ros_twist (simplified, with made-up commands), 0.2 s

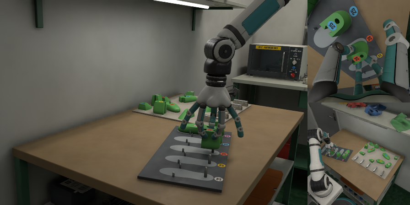R 479 440 75, 3 0 -100, -30 95 -1, 32, tips 0 -26 146, 89 -29 145, 13 17 146, -14 19 146, -90 -29 145. Base. Camera 135 1314 385, 52 -82 -23, -84 -54 3

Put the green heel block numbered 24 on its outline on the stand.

twist: {linear: {x: -0.002, y: 0.001, z: -0.060}, angular: {x: 0.00, y: 0.00, z: 0.00}}
gripper: {position: 0.017}
thumb: {thumb_x: 0.005, thumb_y: 0.005, thumb_z: -0.005}
index: {index_x: 0.000, index_y: 0.000, index_z: 0.000}
middle: {middle_x: 0.000, middle_y: 0.000, middle_z: 0.000}
ring: {ring_x: 0.000, ring_y: 0.000, ring_z: 0.000}
little: {little_x: 0.000, little_y: 0.000, little_z: 0.000}
cmd_vel: {linear: {x: 0.000, y: 0.000}, angular: {z: 0.00}}
